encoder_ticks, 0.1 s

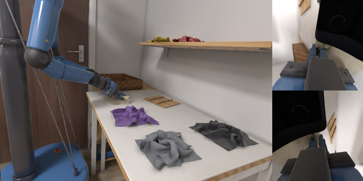R joints -21 -22 97 -54 -31 -24, 447 -174 28, 84 -12 -53, 52 -8 85, 14. L joints -51 -4 82 -56 -44 -17, 464 -51 30, 84 -11 -53, -53 8 -85, 15. Torso joints 704. Base. Camera -46 -1047 336, 55 80 -25, 83 -54 8
1808,1794,3146,1438,1695,1778,14,1470,1999,2980,1407,1546,1856,15,704,0,0,2048

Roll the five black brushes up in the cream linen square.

1797,1795,3102,1242,1724,1968,10,1458,2000,2935,1267,1570,1993,12,704,0,0,2048
